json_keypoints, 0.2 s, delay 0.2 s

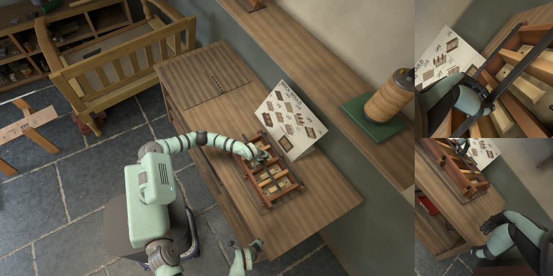R 475 -271 143, -1 1 -100, 94 34 0, 36, tips 13 15 105, 17 63 105, 4 64 106. L 673 154 104, 1 0 -100, -98 -21 -1, 14, tips 13 -24 104, 18 -51 105, 3 -51 106. Base. Camera 238 -344 1388, 11 48 -87, 97 -23 0
{"right": {"points": [475.9, -271.7, 262.9, 448.7, -280.4, 143.0, 501.5, -261.3, 142.8], "thumb": [12.7, 14.7, 104.7], "index": [17.4, 63.1, 104.9], "middle": [3.7, 63.7, 105.5]}, "left": {"points": [672.3, 154.2, 224.3, 656.4, 150.8, 104.2, 689.4, 157.8, 104.4], "thumb": [13.1, -24.4, 104.1], "index": [18.0, -50.8, 105.0], "middle": [3.5, -50.7, 105.5]}, "base": [0.0, 0.0, 0.000]}

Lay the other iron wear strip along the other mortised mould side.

{"right": {"points": [475.4, -271.9, 263.0, 448.1, -280.6, 143.1, 501.1, -261.5, 142.9], "thumb": [12.7, 14.8, 104.7], "index": [17.4, 62.5, 105.4], "middle": [3.7, 63.8, 105.6]}, "left": {"points": [631.4, 129.5, 237.3, 622.5, 127.5, 117.2, 642.0, 131.9, 117.3], "thumb": [13.7, -34.3, 101.4], "index": [17.7, -45.1, 103.2], "middle": [3.7, -46.7, 103.3]}}
